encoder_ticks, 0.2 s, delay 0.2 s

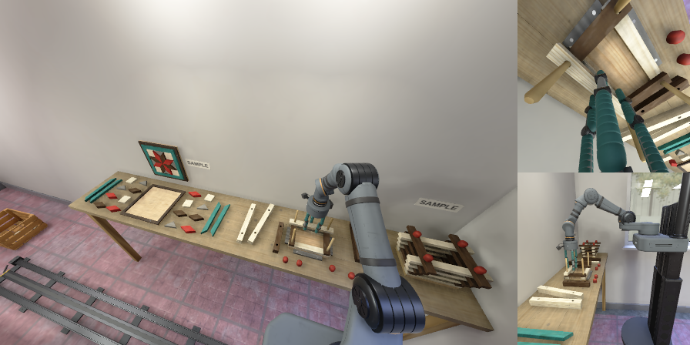R joints 17 -34 55 93 -10 37 97, 602 67 65, 0 0 -100, -100 0 0, 52. Torso joints 875. Base. Camera 22 192 869, 74 21 -64, 27 -96 0
2246,1664,2670,3110,1938,2471,3150,52,875,0,0,2048

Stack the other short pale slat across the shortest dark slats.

2242,1673,2582,3122,1914,2558,3121,49,875,0,0,2048
